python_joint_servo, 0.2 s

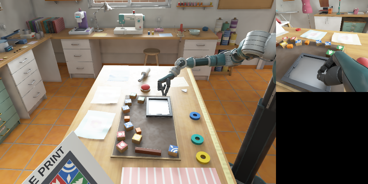R joints -56 18 65 104 92 -46 4, 159 -560 79, 52 34 -79, 55 -83 1, 0, tips 14 39 125, 18 50 125, 6 43 74, -10 41 65, -21 39 59. Torso joints 778. Base. Camera 1010 -97 702, -66 -52 -54, -61 79 -2
arm.servo_j([-0.986, 0.315, 1.138, 1.815, 1.602, -0.801, 0.066])
arm.gripper.move(0.000)
arm.move_thumb(0.014, 0.039, 0.125)
arm.move_index(0.018, 0.050, 0.125)
arm.move_middle(0.006, 0.043, 0.074)
arm.move_ring(-0.010, 0.041, 0.065)
arm.move_little(-0.021, 0.039, 0.059)
torso.move(0.778)
base.move(0.000, 0.000, 0.000)

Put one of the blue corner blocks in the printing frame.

arm.servo_j([-0.927, 0.312, 1.146, 1.861, 1.400, -0.796, 0.273])
arm.move_thumb(0.014, 0.035, 0.124)
arm.move_index(0.017, 0.058, 0.126)
arm.move_middle(0.006, 0.043, 0.073)
arm.move_ring(-0.010, 0.041, 0.066)
